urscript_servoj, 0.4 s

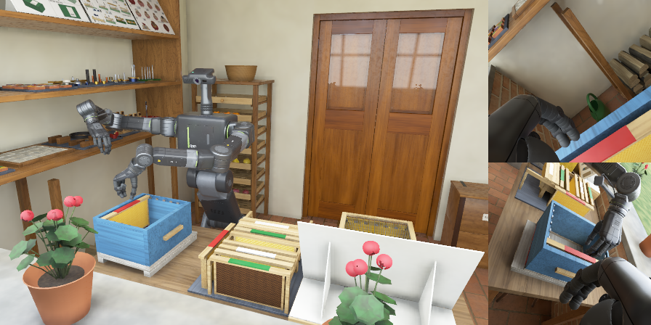R joints 96 83 -74 103 123 -85 -45, 359 -363 371, 0 0 -100, 34 94 0, 28, tips 15 25 124, 23 67 126, 7 68 125, -10 40 66, -21 39 59. L joints 81 7 -74 62 99 -66 -42, 522 -100 243, 3 -4 -100, 1 100 -4, 27, tips 15 -26 124, 23 -68 126, 7 -68 125, -10 -40 66, -22 -40 59. Torso joints 383. Base. Camera 1606 874 785, -89 -37 -27, -38 92 1
servoj([1.6806, 1.4557, -1.2944, 1.8027, 2.1482, -1.4914, -0.7842]) # right
rq_move(182) # right
set_thumb([0.015, 0.025, 0.124]) # right
set_index([0.023, 0.067, 0.126]) # right
set_middle([0.007, 0.068, 0.125]) # right
set_ring([-0.010, 0.040, 0.066]) # right
set_little([-0.021, 0.039, 0.059]) # right
servoj([1.4091, 0.1224, -1.2982, 1.0870, 1.7256, -1.1555, -0.7258]) # left
rq_move(184) # left
set_thumb([0.015, -0.026, 0.124]) # left
set_index([0.023, -0.068, 0.126]) # left
set_middle([0.007, -0.068, 0.125]) # left
set_ring([-0.010, -0.040, 0.066]) # left
set_little([-0.022, -0.040, 0.059]) # left
set_torso([0.383])
set_base([0.000, 0.000, 0.0000])

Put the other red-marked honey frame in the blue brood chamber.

set_little([-0.022, 0.040, 0.059]) # right
servoj([1.3658, 0.3287, -1.2425, 1.2198, 1.7580, -1.2208, -0.7941]) # left
set_thumb([0.015, -0.025, 0.124]) # left
set_index([0.023, -0.068, 0.125]) # left
set_base([0.000, 0.000, -0.0001])
